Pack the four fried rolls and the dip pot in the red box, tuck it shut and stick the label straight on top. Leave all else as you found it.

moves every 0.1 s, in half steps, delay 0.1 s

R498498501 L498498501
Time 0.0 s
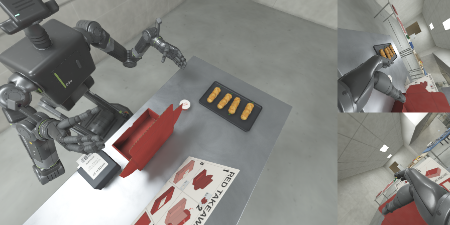C561 R449600297593494537534472410096t515488623i521606624m504606625r487607622l472604602e370682280 L507643401511503401405470489096t515512623i521394624m504394625r487393622l472396602e432696465

R498494501 L498494501
R496484502e511496515 L498484501e498486505
R494470502499500498500e513488527 L496470502499500498500e497470508
R493458503e511478537 L496458502e490456508
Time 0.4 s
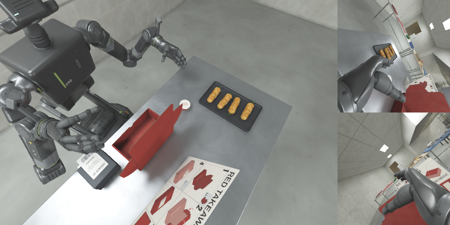C561 R449598297593494537534472410096t515488623i521606624m504606625r487607622l472604602e371681282 L507640401511502401405471489096t515512623i521394624m504394625r487393622l472396602e432694466

R494450502e509466533 L494450502e492448508
R496440502e514454529 L496438502e499440507
R498440501e513450525 L498438501e500440506
R497446499e506454526 L500444500e497444503
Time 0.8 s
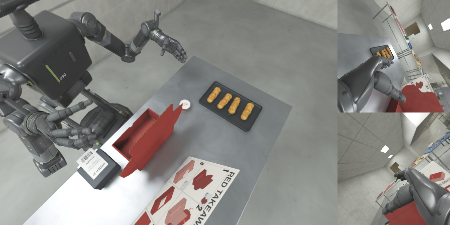C561 R448586297593493537534471410096t515488623i521606624m504606625r487607622l472604602e374673288 L506628402511502401405471489096t515512623i521394624m504394625r487393622l472396602e432683467

R499452498e499458524 L499452498e492448501
R499454498e497458523 L497454499e492450501
R500450500e500454520 L498452501e493448503
R500450500e500456520 L500450500e494448502
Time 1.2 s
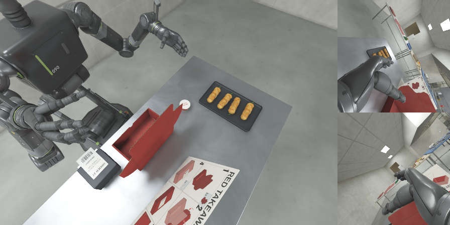C561 R449578297593493537534471410096t515488623i521606624m504606625r487607622l472604602e374664292 L506620401511502401405471489096t515512623i521394624m504394625r487393622l472396602e430673468

R498450501e501454519 L500450500e496448502
R499454498e500458520 L499454498e494450500
R499456498e499458518 L500454500e494450500
R499454498e501456517 L499452498e494450502
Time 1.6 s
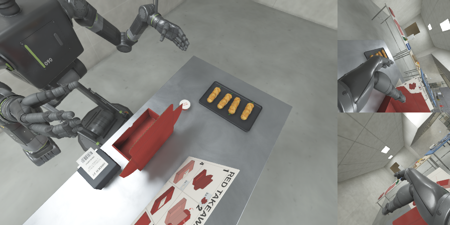C561 R449568297593493537534471410096t515488623i521606624m504606625r487607622l472604602e374656296 L506610401510502401405471489096t515512623i521394624m504394625r487393622l472396602e430663468

R500452500e502454516 L500452500e496450502
R499454498e502456516 L500456500e494452502
R501458497e500458515 L500458500e494452500
R499456498e502458516 L499456498e496452502
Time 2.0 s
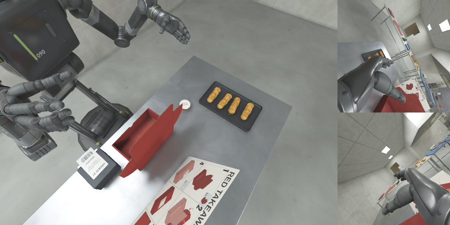C561 R449560297593493537534471410096t515488623i521606624m504606625r487607622l472604602e374647299 L507603402511502401405471489096t515512623i521394624m504394625r487393622l472396602e429654468

R500456500e504456516 L499454498e498452501
R500456500e506458515 L499456498e499452503
R502458499501500502500e507458517 L500456500e497452503
R499462498e502462521 L500462500e493454503
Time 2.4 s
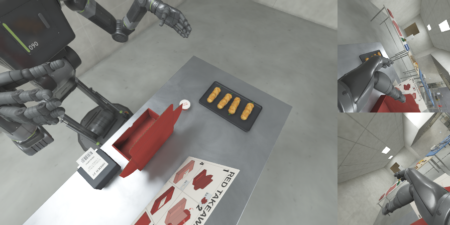C561 R449552297593494537534472410096t515488623i521606624m504606625r487607622l472604602e375639301 L507595401511502401405471489096t515512623i521394624m504394625r487393622l472396602e428645469

R499470498e499470524 L498470501e490462502
Re502486521 L497484499501500502500e492476501
hold
hold
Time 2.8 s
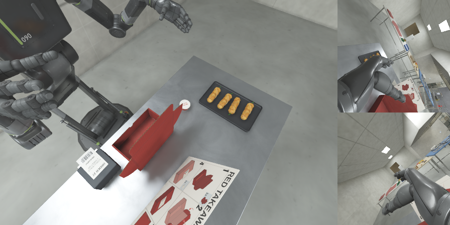C561 R449549297593494537534472410096t515488623i521606624m504606625r487607622l472604602e375635305 L507592401511503401405470489096t515512623i521394624m504394625r487393622l472396602e427639469

hold
hold
hold
B501501499
B505506492
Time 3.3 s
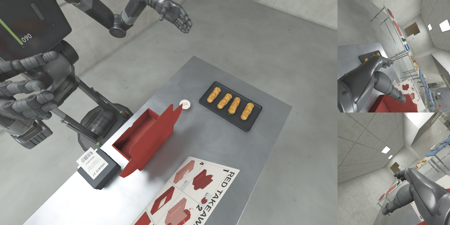C561 R449549297593494537534472410096t515488623i521606624m504606625r487607622l472604602e375635305 L507591401511503401405470489096t515512623i521394624m504394625r487393622l472396602e427639469

B512515478
B521525463
B530535450
B537542440
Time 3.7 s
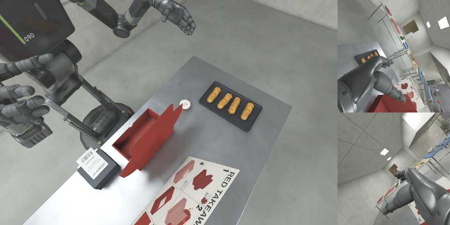C561 R449549294596494528525472407096t515488623i521606624m504606625r487607622l472604602e378635309 L516591392501503400404471498096t515512623i521394624m504394625r487393622l472396602e445639467

B542547433
B544549429
B544548429
B543547430
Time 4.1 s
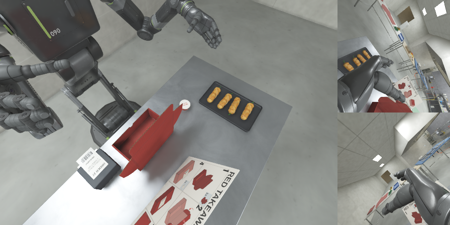C561 R455549289599494511509472405096t515488623i521606624m504606625r487607622l472604602e386635317 L537591374484502401406470515096t515512623i521394624m504394625r487393622l472396602e483639458

B538542438
B531535448
B524528459
R487496501 B516519473
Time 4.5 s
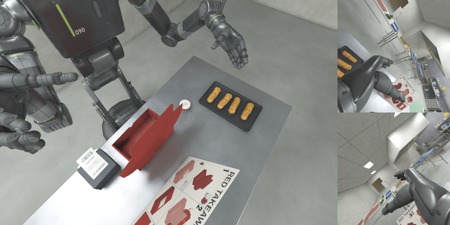C561 R457549282600494494493472404096t515488623i521606624m504606625r487607622l472604602e392635321 L553592352467503405410470530096t515512623i521394624m504394625r487393622l472396602e510639446

hold
hold
hold
hold
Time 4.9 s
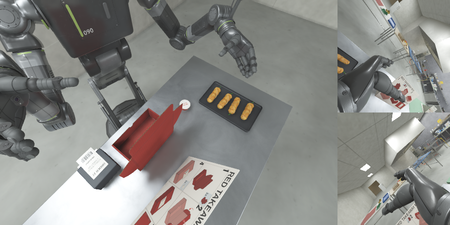C561 R456549281599494491490472405096t515488623i521606624m504606625r487607622l472604602e393635321 L554591348464503407411470533096t515512623i521394624m504394625r487393622l472396602e514640444

hold
hold
hold
hold
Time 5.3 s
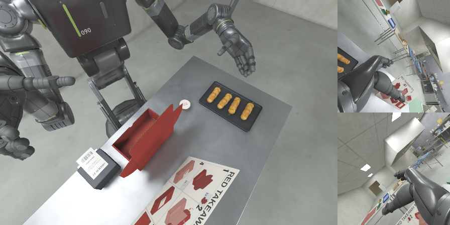C561 R456549281599494491490472405096t515488623i521606624m504606625r487607622l472604602e393635321 L554591348465503407410470533096t515512623i521394624m504394625r487393622l472396602e514639444

hold
hold
Lr500502500
Li501500500m501500500r500520501l501508504
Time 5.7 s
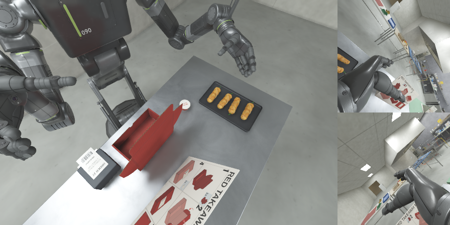C561 R456549281599494491490472405096t515488623i521606624m504606625r487607622l472604602e393635321 L554591348465503407410470533096t515512623i521394624m504394625r487393622l472396602e514639444

Li502500500r501551487l503537506
Li502500500m502500500r502562457l507561486
Lr502541448l506553460
Lr502514463l504526456
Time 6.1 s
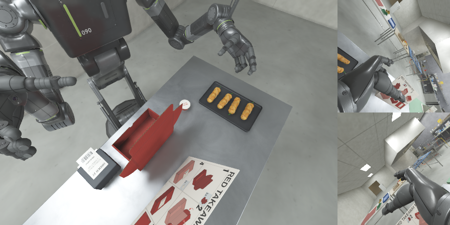C561 R456549281599494491490472405096t515488623i521606624m504606625r487607622l472604602e393635321 L554591348465503407410470533096t515512623i523395624m506394625r489456593l477449599e514639444

Lr501501487l500503475
Ll500500492
Lr500499496l501500495
Rr500499500 Ll500500496
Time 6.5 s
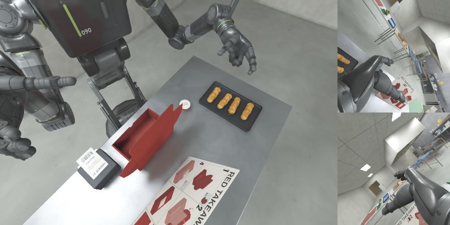C561 R456549281599494491490472405096t515488623i521606624m504606625r487607622l472604602e393635321 L554591348465503407410470533096t515512623i523394624m506394625r490460569l479462563e514639444

Ri501500500m501500500r500480501l501492504 Lr500500498l500499497
Ri502500500m502500500r501448487l503463506
Ri502500500r502438457l507439486
Rr502459447l506447460
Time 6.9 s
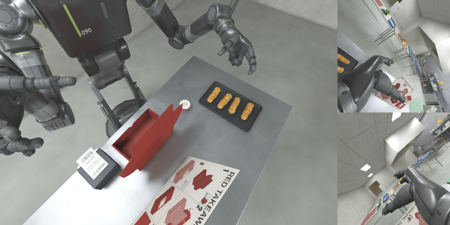C561 R456549281599494491490472405096t515488623i523605624m506606625r488553606l475564607e393635321 L554591348465503407410470533096t515512623i523394624m506394625r490460567l479461560e514639444

Rl504474456
Rr501499488l500497475
Rr501500498l500500492
R498500501t500502501i500494501m500497500r500500497l501501495 L498500501t500497501i500506501m500503500
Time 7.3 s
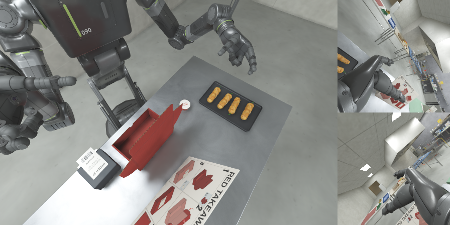C561 R456549281599494491490472405096t515488623i523606624m506606625r490540570l478539564e393635321 L554591348465503407410470533096t515512623i523394624m506394625r490460567l479461560e514639444

R496510500500496504500t500505501i500492501m500495500 L493508505503502497500t500492501i500508501m500508500
R491524499498492510500t500504501i501493501m500495500 L489520509508504492500t500488501i501507501m500512500
R481546497497486519500t500506501i501495500m500495500l500500499 L481536517515508485500t500494500i501505500m500505500
R477566497496480526500t500506500i500495500m500495500 L472552522522510480500t500496500i500504500m500505500
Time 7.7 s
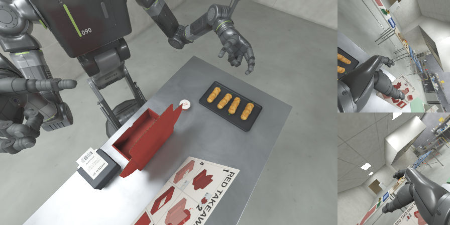C561 R455553281600500496496470405090t515493624i524596626m506601625r490540566l479539560e387636321 L553595349463509408410473534083t515502624i524404626m506404625r490460567l479461560e513639448

R472580496495476530500i500496500m500495500 L466566527527512476500t500496501r500500499
R472586496494474533500t500504500i500495500m501495500 L462572529528512473500t500498500m500502500
R472590496495474535500t500506500i500495500m501495500 L464576528528514473500t500496500i500501500
R476592495495474535500i500496500m500495500 L464580528528514473500t500493500i500503500m500503500r500499498l500500498
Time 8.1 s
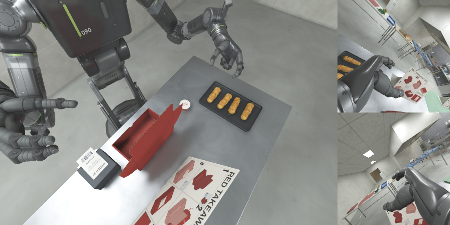C561 R450570281597521511518468407077t515500624i524590625m507594625r490540566l479539560e366636322 L546610355459531414409481537077t515498625i523406625m506406625r490460566l479461560e510639459

R476594495495474535500t500505500i500496500m500495500 L464584528529514475500t500501500i500501500m500501500r500500501l501500500
R479596496494474533500t500505500i500495500m500495500e431484511 L464586528529514475500i500499500r500500501
R477598497495474535500t500505500m500495500e444486510 L466588527528514473500m500499500l500500501
R479602496495474535500t500505500i500495500m500495500 L466590527530514472500i500499500
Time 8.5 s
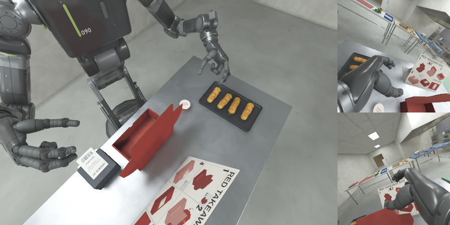C561 R446587280589539524537471412066t515506624i524585625m506589625r490540566l479539560e351633324 L540625360458551424410488542076t515498625i524407625m506407625r490460566l479461559e506638469

R479602496493474535500t500505500i500495500m500495500 L463592526528512473500
R479606496493474535500t500505500i500495500m500495500 L463596526529512475500
R479608496495474535500t500505500i500495500m500495500 L463600526529512475500
R481612495495474535500t500504500i500495500m500495500 L465600525529514475500
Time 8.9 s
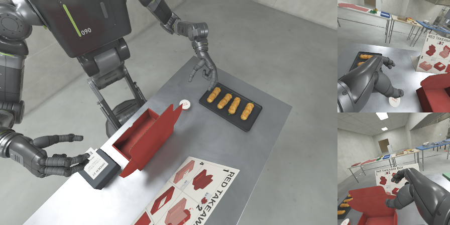C561 R440611280570561537560479422052t515512624i524578626m506581625r490540566l479539560e344630325 L532646366464572441413496549077t515499625i524407625m506407625r490460566l479461560e500637476

R481614497495474535500t500504500i500495500m500495500 L470600521525512477500
R481614497492476534500t500504500i500495500m500495500 L476594516518508482500
R481610497494476533500t500504500i500495500m500495500 L487576510511504489500
R484604498495478530500t500504500i500495500m500495500 L493554505505502496500
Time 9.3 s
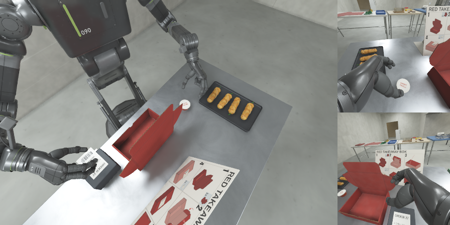C561 R436630280551574544573490433043t515517624i524573626m506576625r490540566l479539560e342628324 L528663370470583453415500553077t515499625i524407625m506407625r490460566l479461560e494638479

R488580498495482524500t500504500i500494500m500495500 L500528500
R493556499496488517500t500504500i500494500m500495500
R497528499t500504500i500494500m500495500
Rt500504500i500494500m500495500
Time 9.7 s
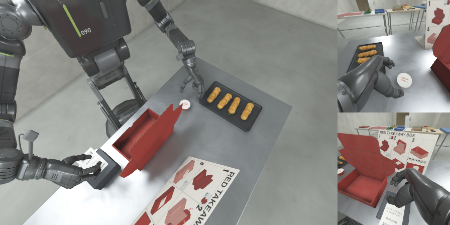C561 R433645280534582547581499442031t515521624i524566626m506570625r490540566l479539560e343628323 L527668370471584454416500554077t515499625i524407625m506407625r490460566l479461560e493638479

Rt500505500i500494500m500495500
Rt500505500i500494500m500495500
Rt499505500i500494500m500495500
Rt499505500i500494500m500495500
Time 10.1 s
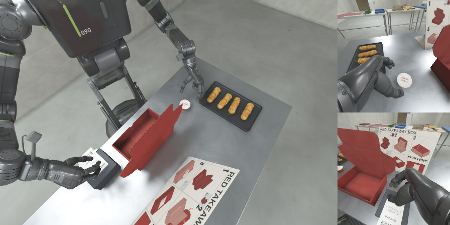C561 R433646280534582547581500442019t516527624i524558626m506563625r490540566l479539560e343628323 L527668370471584454416500554077t515499625i524407625m506407625r490460566l479461560e493638479

Rt500505500i500494500m500495500
R502498499t500505500i500495500m500495500 L503498501
Rt500505500m500495500
Rt500505500m500495500
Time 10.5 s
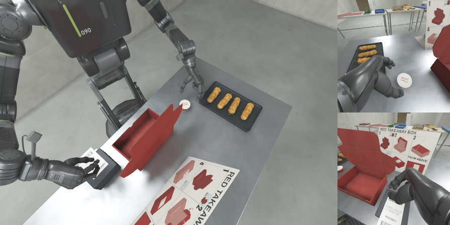C561 R433646280534582546581500442007t515533624i524552626m506557626r490540566l479539560e343628323 L527668370471584454416500554077t515499625i524407625m506407625r490460566l479461560e493638479

R502498499t500505500m500495500
Rt500505500m500496500
Rt500505500
Rt500505500 L498504496
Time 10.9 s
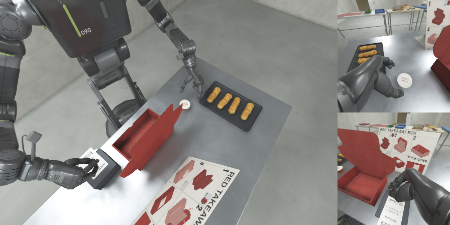C561 R433646280534582546581500442000t515539625i524551626m506551626r490540566l479539560e343628322 L527668371471584454416500554077t515499625i524407625m506407625r490460566l479461560e493638479

Rt500505499i499498499m500497499r500501499l500500499 L496512491
Rt500506497i499496498m500496498r500501498l500500498 L491526484
Rt500504498i499497499m500497499r500500497l501500497 L487538479500502500500
Rt500503499i500498499m500498499r500500497 L481548475
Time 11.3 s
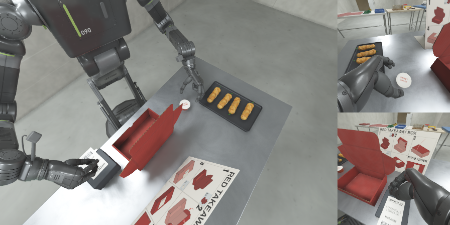C561 R433646280534582546581500442000t515541624i524550625m507550625r490541565l479539558e343628322 L526671369471584454416500554077t515499625i524407625m506407625r490460566l479461560e491640477

Rt500504499r500500497l500501498 L480548474
Rr500501498 L483544475
Rr500501498l500501499 L488534481
L493522488
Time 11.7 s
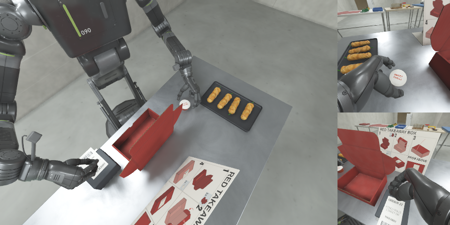C561 R433646280534582546581500442000t515541624i524550625m507550625r490541562l478540556e343628322 L523680364470584454416500555077t515499625i524407625m506407625r490460566l479461560e488644472

hold
Rl500500499
hold
hold
hold
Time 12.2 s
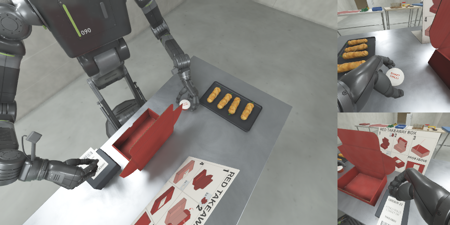C561 R433646280534582547581500442000t515541624i524550625m507550625r490541561l478540555e343628322 L522682363470584454416500555077t515499625i524407625m506407625r490460566l479461560e487644472

Lt500498500i500502500m500503500
Lt500493500i500508500m500508500
Lt500489500i500512500m500512500
Lt500489500i500511500m500512500
Lt500490500i500511500m500512500
Lt500490500i500510500m500505500
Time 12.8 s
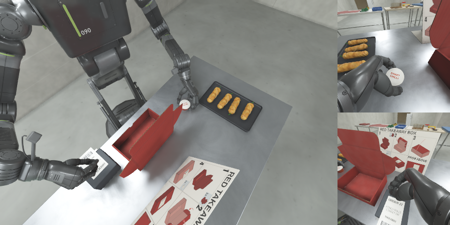C561 R433646280534582547581500442000t515541624i524550625m507550625r490541561l478540555e343628322 L522682363470584454416500555050t515487625i524421626m506422625r490460566l479461560e487644472

Lt500492500i500505500m500505500
Lt500499500i500501500m500501500
Lt501496499i500503499m500504499r500500498l500500498
Lt501491498i499505499m500505498r500500497l501500497
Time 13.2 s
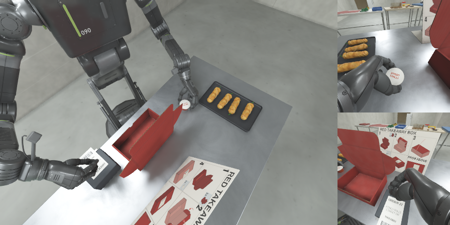C561 R433646280534582547581500442000t515541624i524550625m507550625r490541561l478540555e343628322 L522682363470584454416500555047t515486625i524423626m506425626r490460566l478461559e487644472

L502496499t501490498
L503484501t501488499i499507500m500506499r500500497l501499497
L502466499i500507499r500500497
L500438500r500500497l500500498
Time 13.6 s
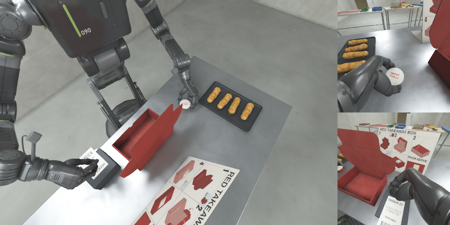C561 R433646280534582547581500442000t515541624i524550625m507550625r490541561l478540555e343628322 L522680363470584454416500555044t515484624i523424626m506425625r490460562l479460556e487644472

L491418499r500500497l500500498
L465414495500502500500
L434424488r500499497l500499498
L409440479500504500500
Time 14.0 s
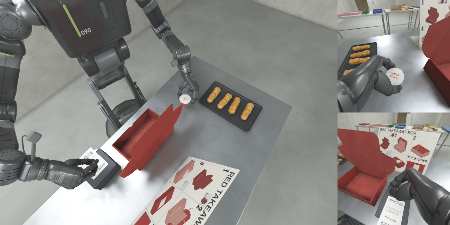C561 R433646280534582547581500442000t515541624i524550625m507550625r490541561l478540555e343628322 L516664362470584454417500555044t515484624i524425625m506426625r491460559l479460553e487645471

L400450473502504499500
L399458460502506499500r499499499l500499499
L405462449
L410466436501506502500e469526415
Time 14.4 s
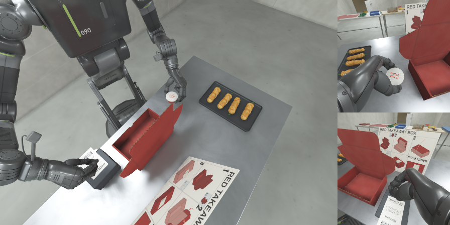C561 R433646280534582547581500442000t515541624i524550625m507550625r490541561l478540555e343628322 L499657356470584456418501557044t515484624i524425625m506426625r490459557l478459552e479650461

L413472426501506502500r500499499l500500499e500518411
L420478416e534510406
L427486413500504500500e552502402
L434492408e556494394
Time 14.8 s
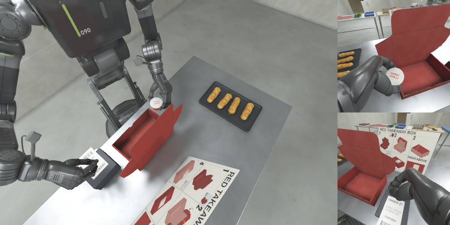C561 R433646280534582547581500442000t515541624i524550625m507550625r490541561l478540555e343628323 L483652342468585457419500559044t515484624i524425625m506426625r490458556l478459551e482652443

L437498405500504500500e554484391
L440506404e545478390
L441510401e514480394
L446516401500502500500e480484406
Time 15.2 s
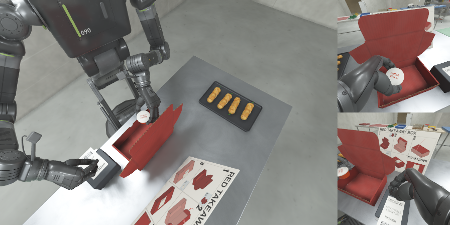C561 R433646279534582547581500442000t515541624i524550625m507550625r490541561l478540555e343628322 L469653321468585458420500561044t515484624i524425625m506426625r490458556l478459551e490649423

L447522403e458486416
L453538413500502500500e459488433
L462556429e479488450
L478574457e502492478
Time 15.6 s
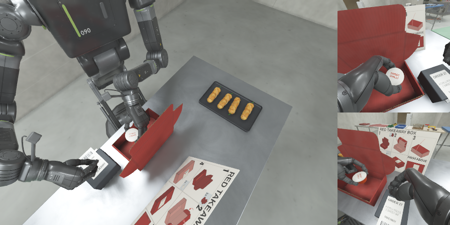C561 R433646279534582547581500442000t515541624i524550625m507550625r490541561l478540555e343628322 L461658305468585459421500562044t515484624i524425625m506426625r490458556l478459551e484647409

L493584483e508498503
L503590501e501506519
L502582506
L500562504
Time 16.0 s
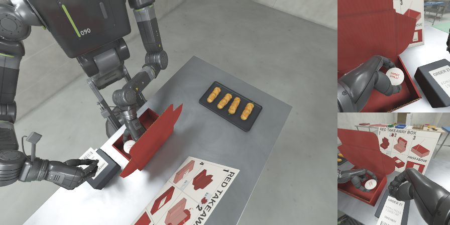C561 R433646280534582547581500442000t515541624i524550625m507550625r490541561l478540555e343627323 L459676301468585458421500562044t515484624i524425625m506426625r490458556l478459551e484647410

L499544503
L501520502
hold
L503500503
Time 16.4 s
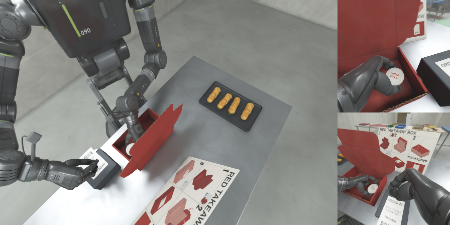C561 R433646279534582547581500442000t515541624i524550625m507550625r490541561l478540555e343627323 L459682302468585458421500562044t515484624i524425625m506426625r490458556l478459551e483648411

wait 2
Lt500494500i500503500m500503500
Lt499500500i499500500m500500501
Lt500501500i500499500m500499500
L500498500t500501500i500498500m500498500
Lt500502500i500498500m500497499
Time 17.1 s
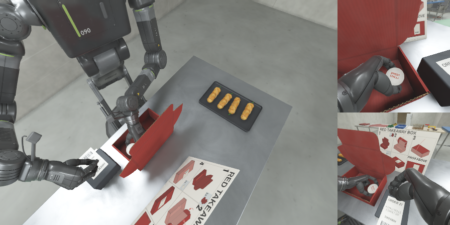C561 R433646280534582547581500442000t515541624i524550625m507550625r490541561l478540555e343627323 L459682302468585458421500562047t515486625i524423625m506425626r490458556l478459551e483648412

Lt500503500i500497500m500497500
Lt500508500i500492500m500490500r500500503l500501503
Lt500510500i500488500m500487500r500501504
Lt500507500r500503504l501502506
